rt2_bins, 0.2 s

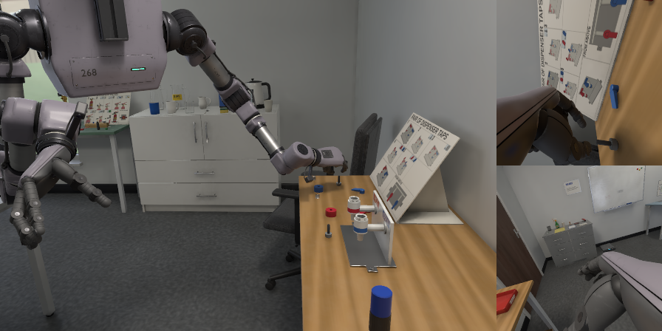R 455 -212 290, 68 29 -67, 37 -93 -2, 96, tips 15 -12 123, 26 105 124, 5 106 125, -16 106 122, -40 102 103. L 162 743 74, -36 68 -64, -66 -67 -34, 10, tips 15 -28 124, 22 -64 125, 5 -43 74, -11 -40 66, -27 -37 60. Base. Camera 1054 -288 525, -78 55 -30, 58 81 -5

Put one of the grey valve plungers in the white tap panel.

0 128 128 128 128 128 128 0 128 128 128 128 128 128 128 128 128 128 128 128 128 128 128 126 131 120 128 128 128 228 128 128 128 128 128 128 128 128 128 128 128 128 128 128 128 128 128 128
